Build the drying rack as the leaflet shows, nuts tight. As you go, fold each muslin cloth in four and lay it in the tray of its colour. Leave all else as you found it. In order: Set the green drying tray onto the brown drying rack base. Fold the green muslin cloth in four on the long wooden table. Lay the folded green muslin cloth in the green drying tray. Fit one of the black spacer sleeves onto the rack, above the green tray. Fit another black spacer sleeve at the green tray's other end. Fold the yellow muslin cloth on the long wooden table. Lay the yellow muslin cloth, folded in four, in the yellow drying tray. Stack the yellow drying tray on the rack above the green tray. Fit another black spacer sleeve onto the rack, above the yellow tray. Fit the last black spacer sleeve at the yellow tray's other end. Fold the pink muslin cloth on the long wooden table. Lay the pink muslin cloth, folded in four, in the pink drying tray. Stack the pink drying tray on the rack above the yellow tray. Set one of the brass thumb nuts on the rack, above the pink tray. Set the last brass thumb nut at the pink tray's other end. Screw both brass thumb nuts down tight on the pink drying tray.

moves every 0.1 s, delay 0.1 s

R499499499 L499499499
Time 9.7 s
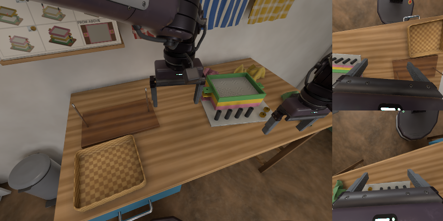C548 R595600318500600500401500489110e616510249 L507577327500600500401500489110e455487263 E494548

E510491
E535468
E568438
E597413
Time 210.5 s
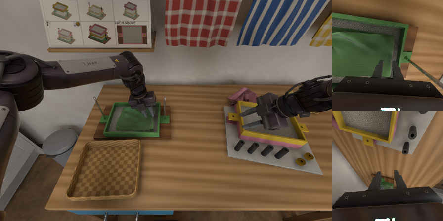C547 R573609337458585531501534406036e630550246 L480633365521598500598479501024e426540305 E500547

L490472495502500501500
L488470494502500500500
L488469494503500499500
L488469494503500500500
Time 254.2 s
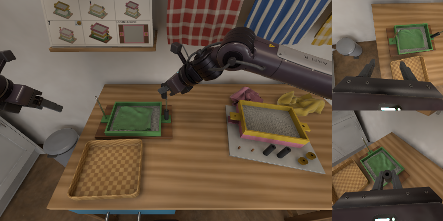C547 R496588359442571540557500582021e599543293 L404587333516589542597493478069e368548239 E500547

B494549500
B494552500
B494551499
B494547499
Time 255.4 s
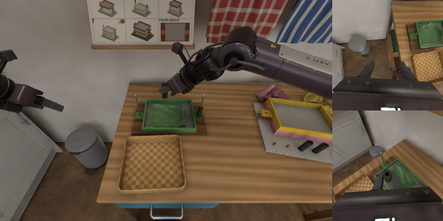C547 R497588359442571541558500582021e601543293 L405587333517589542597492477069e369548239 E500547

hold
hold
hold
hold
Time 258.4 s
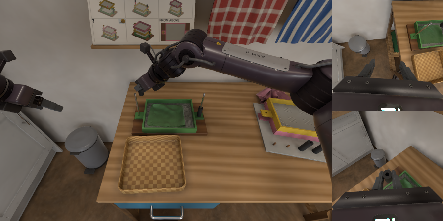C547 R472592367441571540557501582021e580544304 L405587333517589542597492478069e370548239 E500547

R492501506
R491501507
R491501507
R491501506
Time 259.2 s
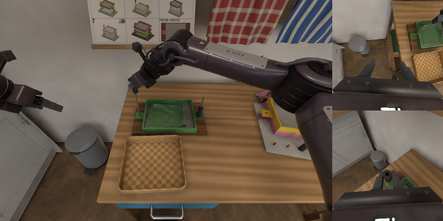C547 R465594373442571540557500582021e571545307 L405587333517589542597492478069e370548239 E500547

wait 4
R501499499
hold
hold
R501500499
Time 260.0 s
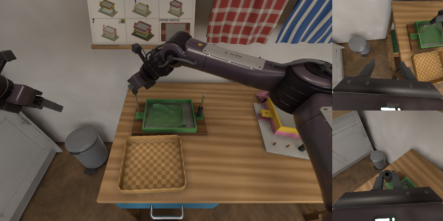C547 R465595373441571540557500582021e570545307 L405587333517589542597492478069e370548239 E500547

R501501499
R501501499
R501501499
R502502499
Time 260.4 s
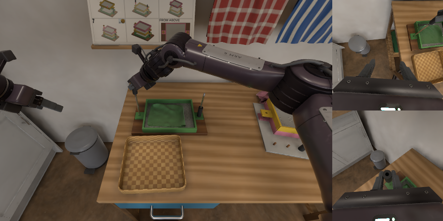C547 R464596373441571540557500582021e570546307 L405587333517589542597492478069e370548239 E500547

R502502499
R501501499
R501501499
hold
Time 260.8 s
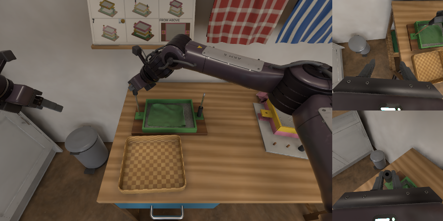C547 R465597373441571540557501582021e570546307 L405587333517589542597492478069e370548239 E500547

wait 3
R501500499
R501501499
R501502498
R501502498
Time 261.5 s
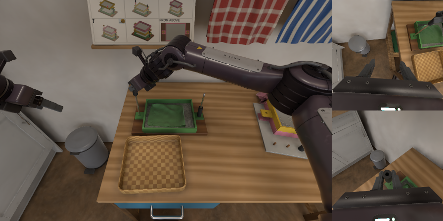C547 R464597373441571540557501582021e570547307 L405587333517589542597492478069e370548239 E500547

R502502499
R502502499
hold
R501500499
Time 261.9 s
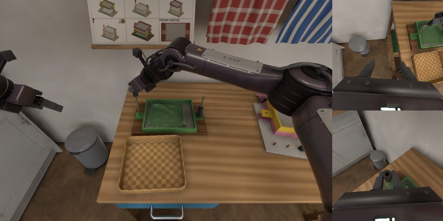C547 R465598373441571540557500582021e570547307 L405587333517589542597492478069e370548239 E500547

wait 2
R501500499
hold
R501501499
R501502499
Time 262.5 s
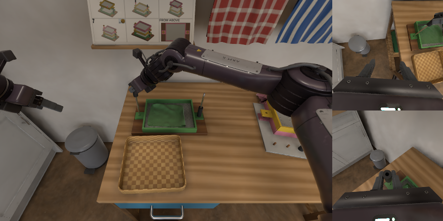C547 R465599373441571540557501582021e570547307 L405587333517589542597492478069e370548239 E500547

hold
R501502499
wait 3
R501501499
hold
hold
R501500499
hold
hold
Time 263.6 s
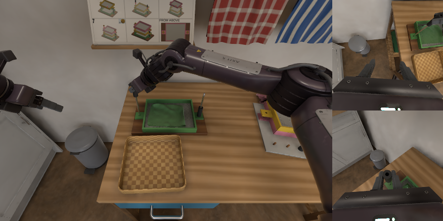C547 R464599373441570540557501582021e570548307 L405587333517589542597492478069e370548239 E500547

R501502499
R501503499
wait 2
R501503499500500499500
R501502499
R501501499
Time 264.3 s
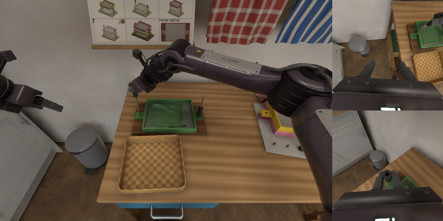C547 R464599374442570540557500582021e570548307 L405587333517589542597492478069e370548239 E500547

R501500499
R501499499
R501498499
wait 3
R501498498
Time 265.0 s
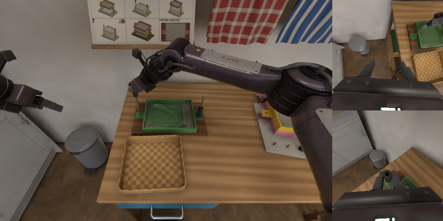C547 R464599373442571540557500582021e570547307 L405587333517589542597492478069e370548239 E500547

hold
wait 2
R501500499
R501501499
R501502498
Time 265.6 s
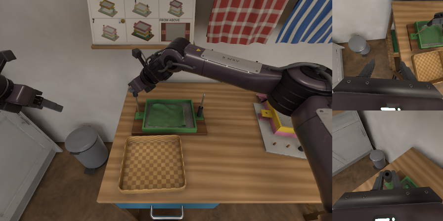C547 R464599373442571540557500582021e570547307 L405587333517589542597492478069e370548239 E500547

hold
hold
hold
R501500499
R501502499
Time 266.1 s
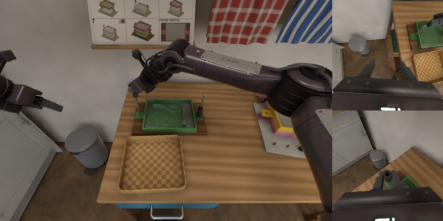C547 R464600373442571540557500582021e570548307 L405587333517589542597492478069e370548239 E500547

R501503499
R501503499
R501503499
R501503499
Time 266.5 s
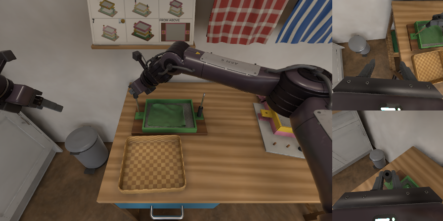C547 R464602373442571540557500582021e570548307 L405587333517589542597492478069e370548239 E500547

R501503499
hold
hold
hold
R502503498
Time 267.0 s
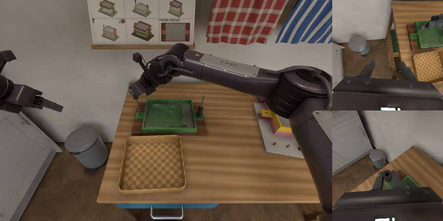C547 R464603373442571540557500582021e570549307 L405587333517589542597492478069e370548239 E500547

R502507498
R501512499
R501514499
R501516499
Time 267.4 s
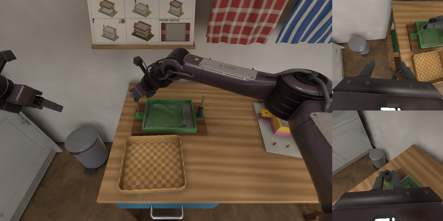C547 R464607373442571540557500582021e570551307 L405587333517589542597492478069e370548239 E500547

R501517499
R501517499
R501515499
R501512499
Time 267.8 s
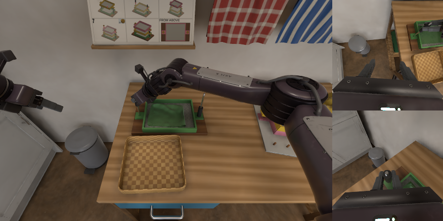C547 R464615373442571540557500582021e570555307 L405587333517589542597492478069e370548239 E500547

R501508498
R501503499
hold
hold
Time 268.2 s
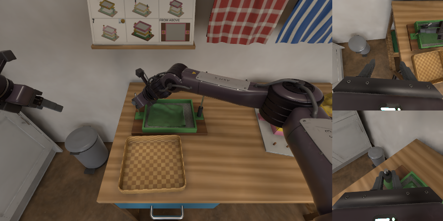C547 R464618373442571540557500582021e569557307 L405587333517589542597492478069e370548239 E500547

R501502498
R501506498
R501510499
R501512499
R501514499
